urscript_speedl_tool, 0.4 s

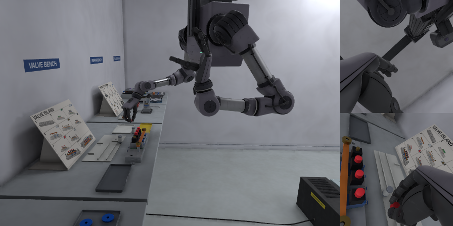R -238 406 1454, 0 100 0, -66 0 -75, 8, tips 15 35 124, 21 56 125, 5 60 125, -12 43 56, -28 40 51. L 47 -28 845, -78 -62 -4, -62 78 -4, 96, tips 15 12 123, 26 -105 124, 5 -106 125, -16 -106 122, -40 -102 103. Base. Camera 545, 0 24 97, 100 -1 0

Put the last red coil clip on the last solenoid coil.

speedl(in_tool([0.164, 0.115, 0.000, -0.01, 0.00, -0.69]), a=5) # right
rq_move(255) # right
set_thumb([-0.001, -0.004, 0.002]) # right
set_index([0.000, 0.003, 0.002]) # right
set_middle([0.000, 0.000, 0.000]) # right
set_ring([0.000, 0.000, 0.000]) # right
set_little([0.000, 0.000, 0.000]) # right
speedl(in_tool([0.000, 0.000, 0.000, 0.00, 0.00, 0.00]), a=5) # left
rq_move(0) # left
set_thumb([0.000, 0.000, 0.000]) # left
set_index([0.000, 0.000, 0.000]) # left
set_middle([0.000, 0.000, 0.000]) # left
set_ring([0.000, 0.000, 0.000]) # left
set_little([0.000, 0.000, 0.000]) # left
set_base([0.000, 0.000, 0.000])
